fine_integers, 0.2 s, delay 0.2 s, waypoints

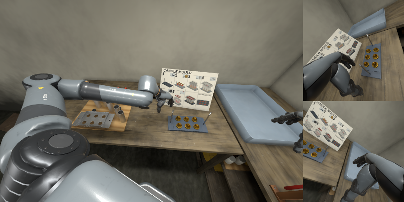R 515 -329 297, -1 -1 -100, 99 15 -1, 96, tips 17 -13 122, 29 106 123, 6 107 125, -18 107 121. L 513 150 200, 0 0 -100, -90 44 0, 71, tips 17 -5 124, 28 -91 125, 6 -94 125, -13 -40 67. Base. Head 27 45. Camera 123 36 646, 63 32 -70, 46 -89 0
51501,-32929,29730,20484,23788,-166,9600,1694,-1275,12193,2906,10600,12348,560,10705,12459,-1798,10688,12105,51262,14990,19963,-16594,26661,-71,7051,1673,-536,12391,2759,-9091,12499,560,-9385,12470,-1312,-4038,6668,0,0,0,4725,7787

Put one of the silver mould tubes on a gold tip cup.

51432,-32854,29802,20476,23778,-175,9600,1682,-1267,12195,2905,10593,12350,560,10697,12462,-1797,10676,12109,47864,24213,17977,-16523,26684,-2,5614,1677,-1809,12395,2722,-8599,12506,560,-8603,12373,-1322,-4048,6619,-3,6,-8,4721,7787
